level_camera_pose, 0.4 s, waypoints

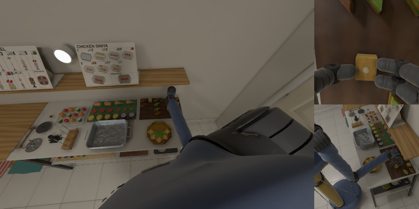R 126 909 667, 0 100 0, -5 0 100, 29, tips 0 -27 158, 15 24 159, -15 24 159. Base. Head -29 52. Camera 949, 0 79 62, 100 0 0
R532727417500600500495500600029t500500500i500500500m500500500 B500500500 E500500

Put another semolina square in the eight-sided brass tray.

R524720391499600500497500600015t500505499i500496499m500496499 E501500
